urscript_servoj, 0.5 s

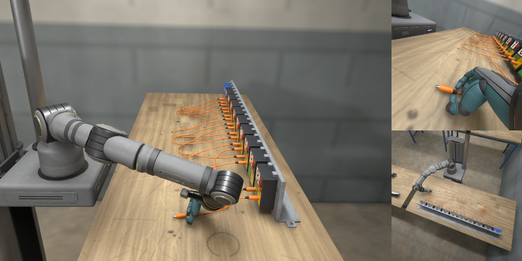R joints 49 83 60 39 -30 106 -92, 455 -182 858, -42 0 -91, 5 100 -3, 9, tips 14 23 91, 15 52 92, 6 36 62. Torso joints 540. Base. Camera 440 -879 1422, 4 92 -40, 100 -3 3
servoj([0.8609, 1.4431, 1.0421, 0.6841, -0.5286, 1.8546, -1.6118])
rq_move(227)
set_thumb([0.014, 0.023, 0.091])
set_index([0.015, 0.052, 0.092])
set_middle([0.006, 0.036, 0.062])
set_torso([0.540])
set_base([0.000, 0.000, 0.0000])

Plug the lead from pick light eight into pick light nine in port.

servoj([0.8594, 1.4463, 1.0398, 0.6815, -0.5309, 1.8521, -1.6123])
rq_move(255)
set_thumb([0.014, 0.028, 0.091])
set_index([0.016, 0.045, 0.092])
set_middle([0.006, 0.036, 0.061])
set_base([0.000, 0.000, 0.0002])
